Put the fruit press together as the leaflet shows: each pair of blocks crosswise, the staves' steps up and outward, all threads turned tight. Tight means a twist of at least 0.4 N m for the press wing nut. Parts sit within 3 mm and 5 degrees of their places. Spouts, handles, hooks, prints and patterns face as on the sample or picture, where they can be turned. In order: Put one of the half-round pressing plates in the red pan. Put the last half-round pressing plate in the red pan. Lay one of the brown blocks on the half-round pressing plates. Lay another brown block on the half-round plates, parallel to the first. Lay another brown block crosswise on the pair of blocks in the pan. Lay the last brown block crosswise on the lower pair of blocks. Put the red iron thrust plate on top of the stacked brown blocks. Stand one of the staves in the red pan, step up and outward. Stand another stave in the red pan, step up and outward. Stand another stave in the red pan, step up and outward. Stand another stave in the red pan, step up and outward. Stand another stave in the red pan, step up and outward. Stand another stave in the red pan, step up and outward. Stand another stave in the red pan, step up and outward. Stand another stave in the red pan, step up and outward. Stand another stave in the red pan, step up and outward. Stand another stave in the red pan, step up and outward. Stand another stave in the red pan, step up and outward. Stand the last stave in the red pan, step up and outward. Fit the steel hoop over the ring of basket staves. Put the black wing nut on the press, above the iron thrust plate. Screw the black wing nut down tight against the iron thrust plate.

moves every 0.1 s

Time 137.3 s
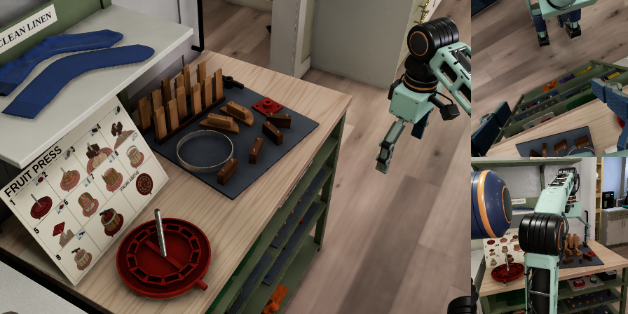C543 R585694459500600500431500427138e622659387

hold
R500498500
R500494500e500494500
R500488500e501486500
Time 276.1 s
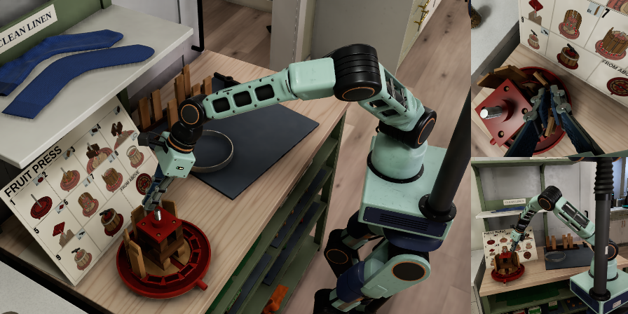C543 R442740470454587485467499594007e553645463

R499501500
hold
R500501500
hold
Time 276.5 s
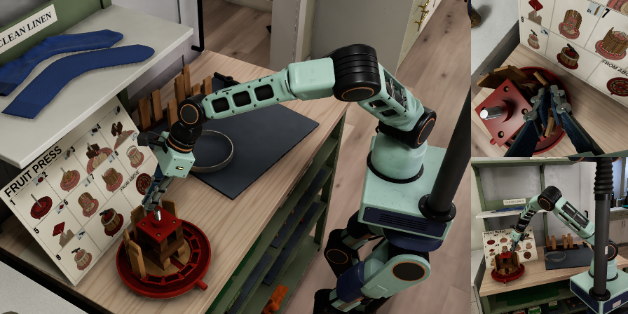C543 R442740470454587485467499594007e553645463

hold
hold
R500497499
R500493500
R500489500
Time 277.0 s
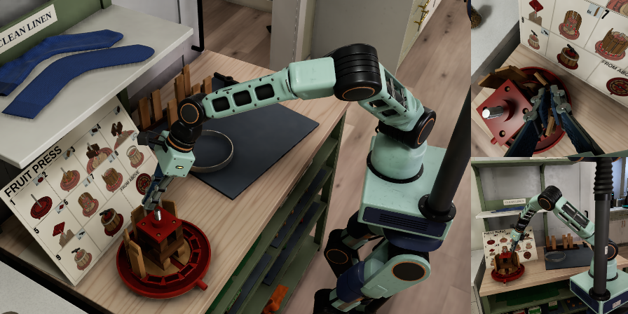C543 R442739469454588485467499594007e554645463

R500490500
R500491500
R500492500
R500494500
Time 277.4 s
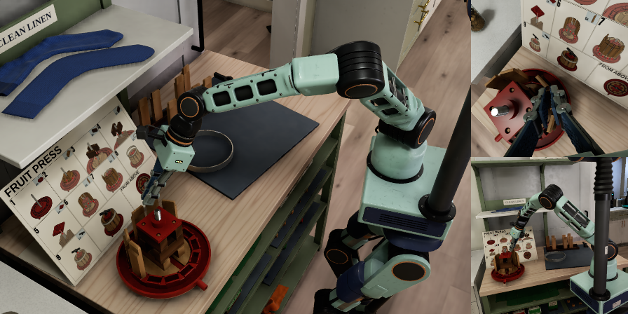C543 R442735470454588485467499594007e555644463

hold
hold
hold
hold
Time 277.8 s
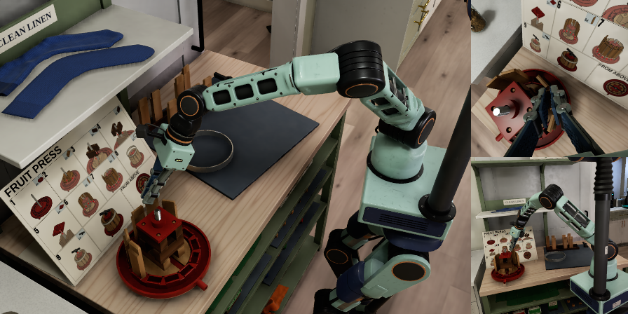C543 R442734470454588485467499594007e555644463

hold
hold
hold
hold
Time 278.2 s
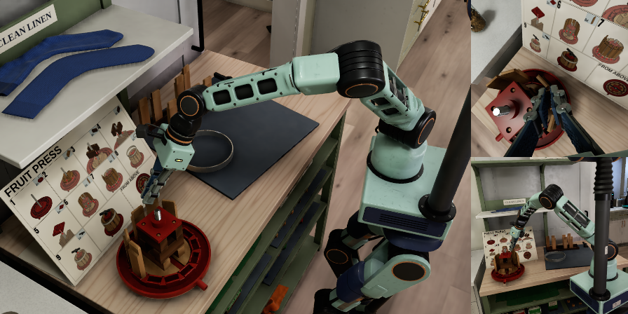C543 R442734470454588485467499594007e555644464

hold
R500501500
R500504500
R499506500
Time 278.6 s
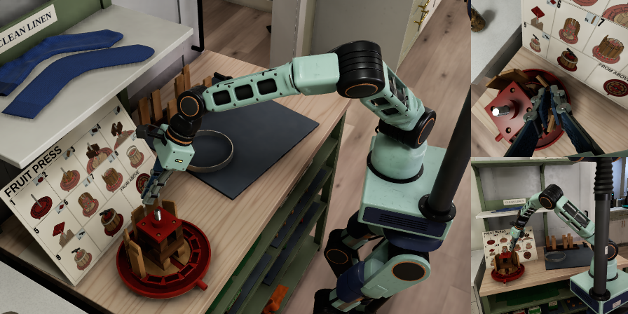C543 R442735470454588485467499594007e555644463

R500506500
R500505500
R500505500
R500506501
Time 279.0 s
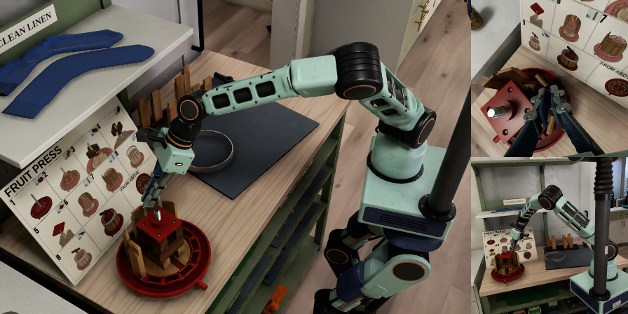C543 R442738469454588485467499594007e554645463

R500505501
R500505500
R500505500
R500506500
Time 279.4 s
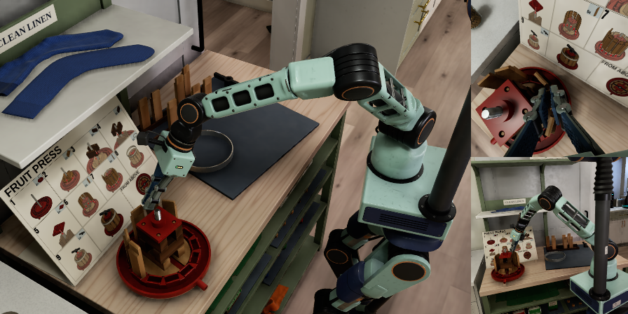C543 R442740470454588485467499594007e553645463

R500505500
R500505500
R499501500
hold
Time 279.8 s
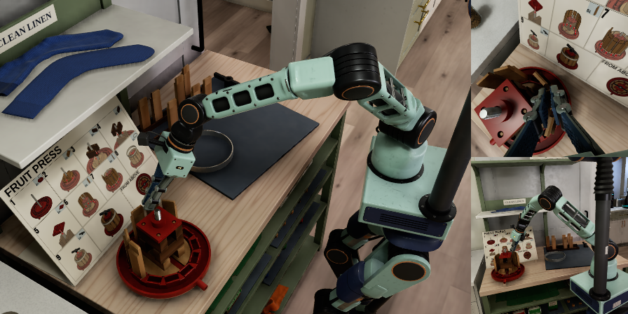C543 R442740470454587485467499594007e553645464

hold
hold
R500501500
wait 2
R500498500
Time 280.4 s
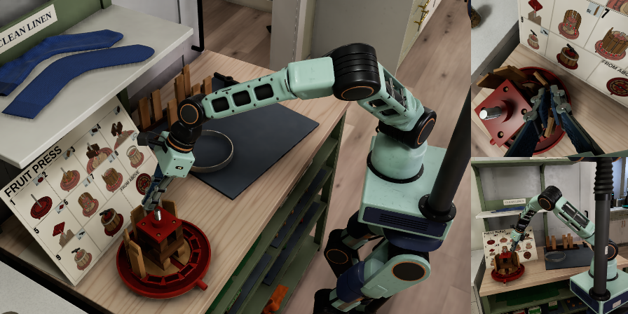C543 R442740470454588485467499594007e553645464

R500494500
R500490500
R500490500
R500491500
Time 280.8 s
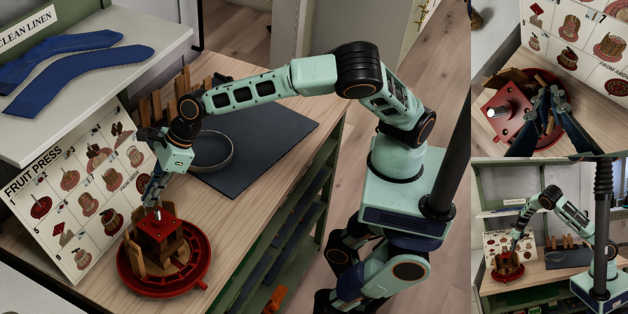C543 R442737470454588485467499594007e554644464

R500491500
R500494500
hold
R500500499
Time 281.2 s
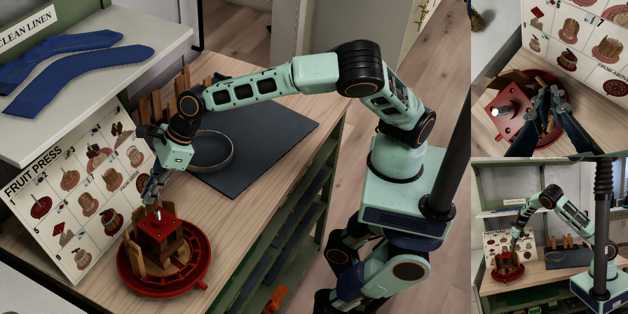C543 R442735470454588485467499594007e555644464

hold
hold
hold
R500502499
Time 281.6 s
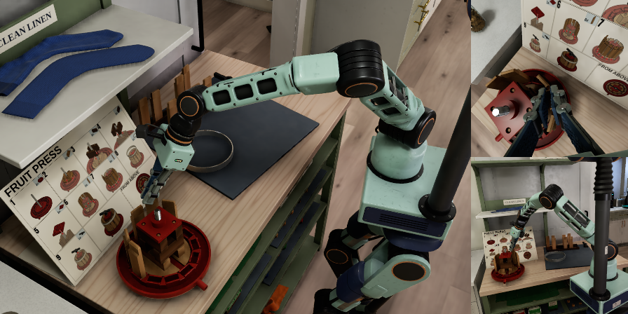C543 R442735470454588485467499594007e555644464

R500504499
R500505499
R500506500
R500506500
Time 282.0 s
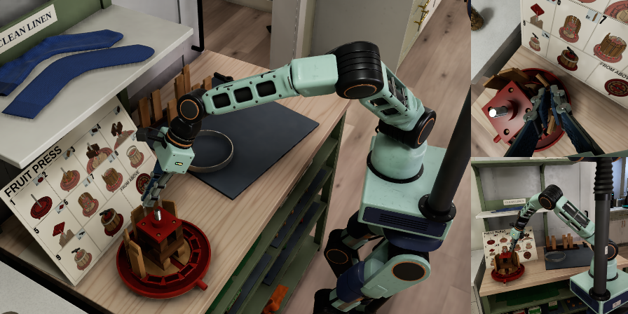C543 R442737469454588485467499594007e554644463

R500506500
R500505500
R500505500
R500506500
